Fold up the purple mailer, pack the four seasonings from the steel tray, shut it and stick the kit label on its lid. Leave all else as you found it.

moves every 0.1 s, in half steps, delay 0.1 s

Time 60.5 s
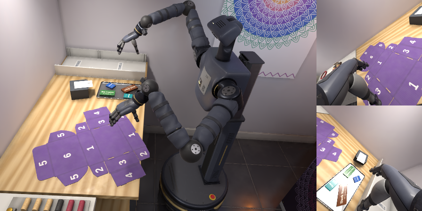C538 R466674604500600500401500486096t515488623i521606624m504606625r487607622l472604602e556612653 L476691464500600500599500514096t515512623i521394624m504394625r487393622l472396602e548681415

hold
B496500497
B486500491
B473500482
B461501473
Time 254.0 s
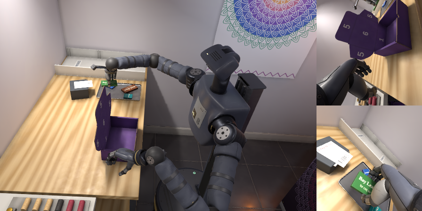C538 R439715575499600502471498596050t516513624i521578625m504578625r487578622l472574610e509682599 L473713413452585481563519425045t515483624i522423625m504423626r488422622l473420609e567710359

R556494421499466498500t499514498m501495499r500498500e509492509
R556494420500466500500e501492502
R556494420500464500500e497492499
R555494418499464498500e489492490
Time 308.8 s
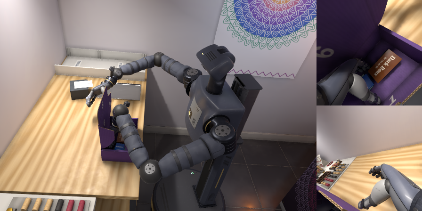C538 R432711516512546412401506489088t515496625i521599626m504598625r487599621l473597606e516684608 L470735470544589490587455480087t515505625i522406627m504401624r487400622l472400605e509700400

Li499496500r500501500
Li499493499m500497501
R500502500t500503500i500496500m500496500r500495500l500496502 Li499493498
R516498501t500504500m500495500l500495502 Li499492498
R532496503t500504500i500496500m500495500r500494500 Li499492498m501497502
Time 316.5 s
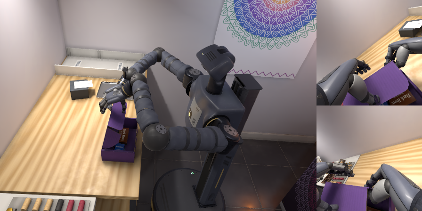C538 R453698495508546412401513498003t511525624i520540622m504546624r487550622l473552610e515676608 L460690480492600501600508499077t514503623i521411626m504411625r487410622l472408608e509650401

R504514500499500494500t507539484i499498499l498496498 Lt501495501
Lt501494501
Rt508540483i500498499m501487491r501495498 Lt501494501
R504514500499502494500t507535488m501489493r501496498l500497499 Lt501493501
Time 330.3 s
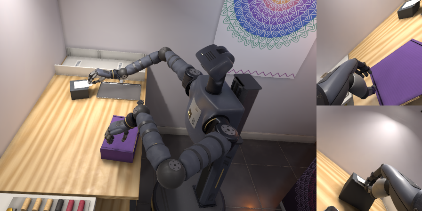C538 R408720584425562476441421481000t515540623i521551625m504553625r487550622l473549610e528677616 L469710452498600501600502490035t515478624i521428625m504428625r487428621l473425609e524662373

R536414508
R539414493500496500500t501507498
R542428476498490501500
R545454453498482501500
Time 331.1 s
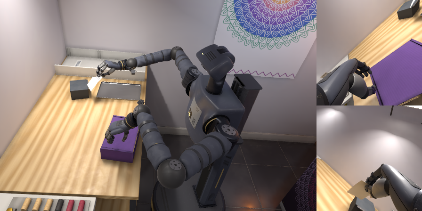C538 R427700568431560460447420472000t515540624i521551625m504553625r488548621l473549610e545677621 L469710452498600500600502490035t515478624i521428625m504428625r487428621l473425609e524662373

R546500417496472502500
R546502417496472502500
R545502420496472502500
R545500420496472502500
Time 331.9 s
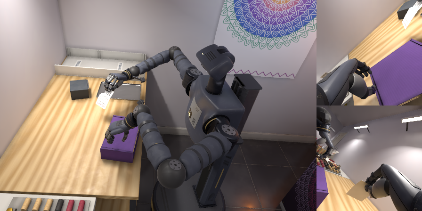C538 R449700529453555431467417456000t515540624i521551625m504553625r488548621l473549610e539677620 L469710452498600500600502490035t515478624i521428625m504428625r487428621l473425609e524662373

R544500418496472502500e459486488 Le502496499
R544502418496472502500
R543500421497474503500
R544502418499472503500
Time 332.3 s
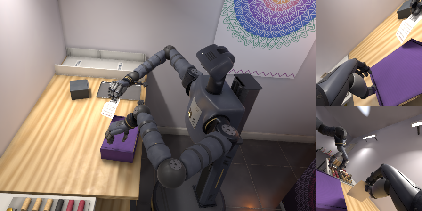C538 R458700513465553423477415452000t515540623i521551625m504552624r488548621l473549610e532675617 L469710452498600500600502490035t515478624i521428625m504428625r487428621l473425609e524662373

R544500418498472501500
R544500418496474502500
R543500421496474502500e442494465
R539500427496476502500e444490464
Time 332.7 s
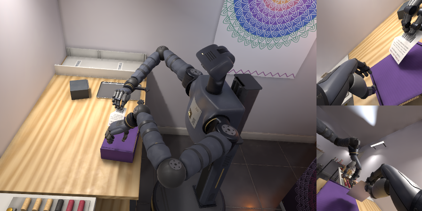C538 R468700495481551416488414450000t515540623i521551625m504552624r488548621l473549610e521674611 L469710452498600500600502490035t515478624i521428625m504428625r487428621l473425609e524662373

R533500438499480503500
R519500465499488503500
R506500489
hold
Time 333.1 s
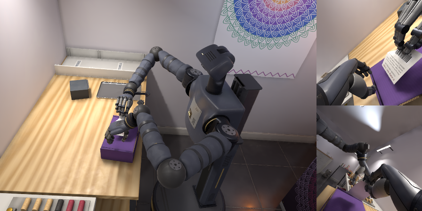C538 R474700484491550414495413450000t515540623i521551625m504552624r488548621l473549610e511673605 L469710452498600501600502490035t515478624i521428625m504428625r487428621l473425609e524662373

hold
hold
hold
R498518481 L499500498500502500500
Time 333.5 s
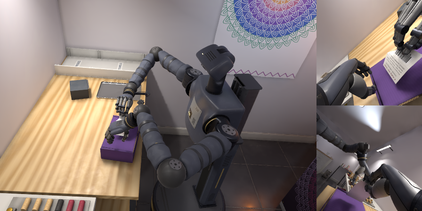C538 R474700484491550414495413450000t515540623i521551625m504552624r488548621l473549610e510673604 L469710452498600501600502490035t515478624i521428625m504428625r487428621l473425609e524662373

R498538466
R497546479 L499504512
R498546505 L502510528
R503546521 L506516546
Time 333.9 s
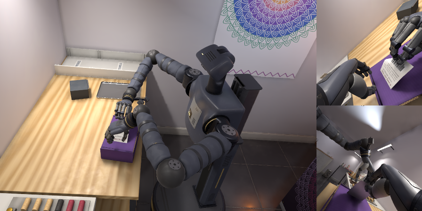C538 R473709480491550414495413450000t515540623i521551625m504552624r488548621l473549610e506678601 L469711454498600501599502490035t515478624i521428625m504428625r487428621l473425609e522662375

R504544522t502507498 L507522554
R503540516 L505528550
R501534511 L505534540
R501520506 L503534525
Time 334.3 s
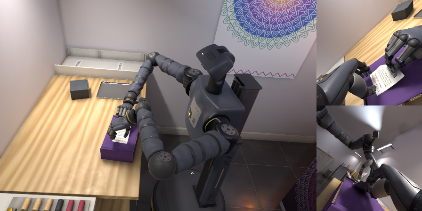C538 R474718485491549414495413451000t515540624i521551625m504552624r488548621l473549610e507682602 L470717465498600500599502489035t515478624i521428625m504428625r487428621l473425609e515665383

L502532514
L501528506
L501522502
L502516499
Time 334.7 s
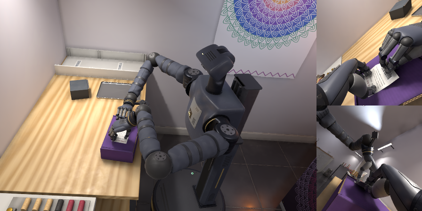C538 R474719485491550414495413450000t515540624i521551625m504552624r488549621l473549610e507682602 L470722467497600501599503490035t515478624i521429625m504428625r487428621l473425609e514668385

hold
hold
Li500499501
hold
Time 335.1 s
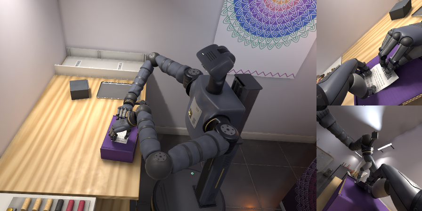C538 R474719485491550414495413451000t515539624i521550625m504552624r488549621l473549610e507682602 L470722467497600501599503490035t515478624i521429625m504428625r487428621l473425609e514668385

Li501498501
R498502501
hold
hold
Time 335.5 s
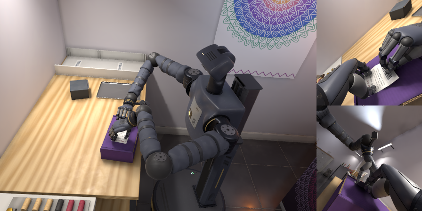C538 R474719485491550414495413451000t515539624i521550625m504552624r488549621l473549610e507682602 L470722467497600501599503490035t515478624i521429625m504428625r487428621l473425609e514668384

Li500497501
Rt501508497i500494498m500499500r500498499
R498500501t500504499i500497499r500499499 L502516499t501500501
R498498505t500499500i500501500m500500499r501500500
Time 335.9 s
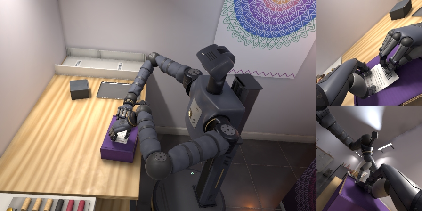C538 R474719485491550414495413451000t515539624i521550625m504552624r488549621l473549610e507682602 L470722467497600501599503490034t515478624i521429625m504428625r487428621l473425609e514668384

R497498508t500498500i500502500m500502500r500502500l500502500 Li501496501
R499498512t500498500i500503500m500503500r500504500l500503500 L499518498t501501500
R498498514t500497500i500504500m500505501r500505500l500504500 Lt501502500
R499498516t500493500i500511500m500508501r500508500l499511500
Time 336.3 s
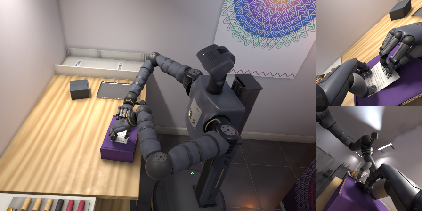C538 R474719486491550414496413450004t515535625i521553625m504555624r488552621l473552609e508681602 L470722467497600502599503489034t516478624i522428626m504428625r487428621l473425609e514668384

R499498516t500493499m500507501r500509500l500512500
R499496516t501494499m500505501r499509501l500508500 Lt498502501i499497501
R499496516t501496499l500506500 Lt497501500
R498498514m500502500 Lt496501500
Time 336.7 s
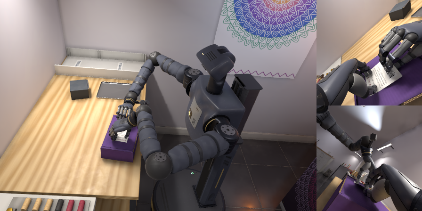C538 R475718488491550414496413451019t514528624i521563625m504562625r488562621l473563610e509681603 L470722468497600502599503489035t518478625i522428626m504428625r487428621l473425609e514668385

R498498514t501498500 Lt495501500
R499498516t501499500m500501500r500501500 Li498497500
R499498516e508488507 Lt495501500i498498500
R499498516
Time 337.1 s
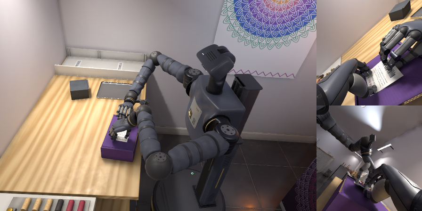C538 R475718489491549414496413451021t515527624i521563625m504563625r487564622l472566610e510681604 L470722468497600502599503489036t517478625i521427626m504428625r487428621l473425609e514668385

R499498512t501502500
R498500505t500503500
R497502503t500503500
R498502505 Lt496501499i500499500
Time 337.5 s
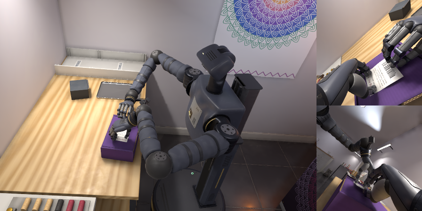C538 R475718492491550414495413451019t516529624i521563625m504563625r487564622l472566610e512679606 L470722468497600502599503489036t516478625i520427626m504428625r487428621l473425609e513668385

R497500508 Li501499500
R498500510
R499500507 Lt498500500
Lt501494500i500503500m500501500
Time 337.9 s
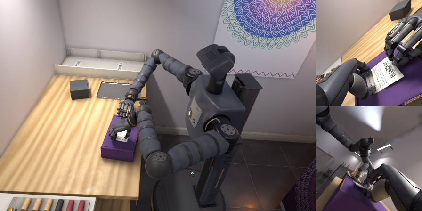C538 R475718494491550414495413451018t516530624i521563625m504563625r487564622l472566610e513679606 L470722468497600502599503489036t514479624i521427625m504428625r487428621l473425609e514668385

Lt502488498i500506499m500503499
Lt502483496i499509498m500504499
Lt502488498i499509499
Lt500510502i499500501m500497501
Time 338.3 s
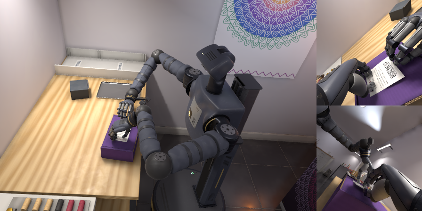C538 R475718494491550414495413451018t516530624i521563625m504563625r487564622l472566610e513679607 L470722468496600502599504489018t516464621i521430624m504432624r487428621l473425609e514668384

Li500498501
Li500497501m500497501
Lt499507502
hold
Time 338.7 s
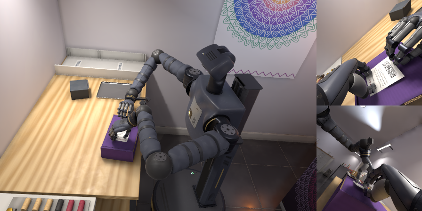C538 R475718494491550414495413451018t516530624i521563625m504563625r487564622l472566610e513679607 L470722467496600502599504489031t516474623i521428625m504428625r487428621l473425609e514668384

Lt499507501
Lt499508501
R498500501 Lt498509501
R500502515 L502514495i499498501
R503504530 L503512497t499508501m499499501
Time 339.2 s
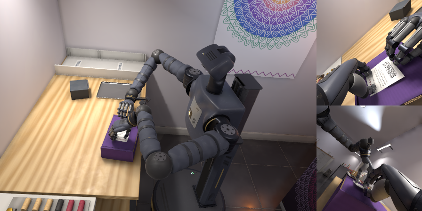C538 R475718495491550414496413451018t516530624i521563625m504563625r487564622l472566610e514679607 L470722467497600501599503489033t515476624i521428625m504428625r487428621l473425609e514668384

R503510530 Lt499507501
R500516520 L503512501
R500514509 L503512512e490496518
L505512524t500502500i500499500m501501500
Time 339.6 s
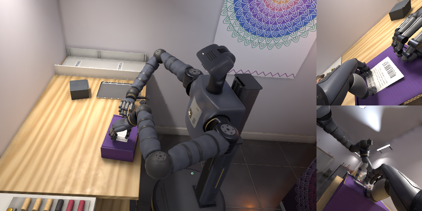C538 R476719500491549414496413451016t516533623i521563625m504563625r487564622l472566610e517679609 L470722468497600501599503490039t514481625i520428626m503427626r487428621l473425609e513668385

L505512540t501501500
R496506502t499494502 L505512548t502499500i501499500
Rt499493502 L506514552t502498500
Rt499492502 L506512552t503497500i502499500
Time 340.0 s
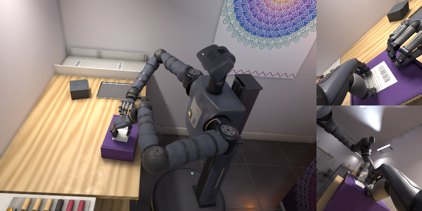C538 R476720500491550414496413450013t516535623i521563625m504563625r487564622l472566610e517679609 L471722474497600501599503490040t513483625i520428625m504428626r487428621l473425609e510667391

Rt499491502 L506512548t504496500m500499500
L506512541
Rt499491501 L504512529t504497500e490498527
Rt499491501 L500512515
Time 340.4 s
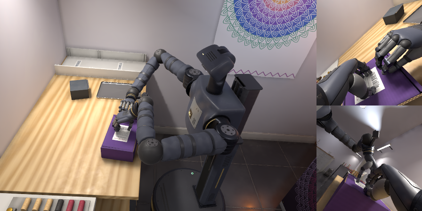C538 R476720500491550414496413450015t515533624i521563625m504563625r487564622l472566610e517679609 L472722484497600501599503490036t513480624i521428625m504429625r487428621l473425609e506668400

Rt499490501 L498512495t504498500
L497512475t504498500
Rt499489501 L494512454t503498500
L492512440
